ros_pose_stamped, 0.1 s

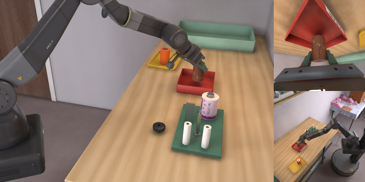R 844 106 868, 66 18 -72, -27 96 0, 48. Base. Camera 253 -861 1372, 26 83 -49, 95 -30 0
pose: {position: {x: 0.8443, y: 0.1063, z: 0.8682}, orientation: {x: -0.125, y: 0.920, z: 0.049, w: 0.368}}
gripper: {position: 0.0477}
base: {forward: 0.0000, left: 0.0000, turn_left: 0.000}

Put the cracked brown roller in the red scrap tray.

pose: {position: {x: 0.8441, y: 0.1060, z: 0.8481}, orientation: {x: -0.125, y: 0.920, z: 0.049, w: 0.368}}
gripper: {position: 0.0377}
base: {forward: 0.0000, left: 0.0001, turn_left: 0.000}
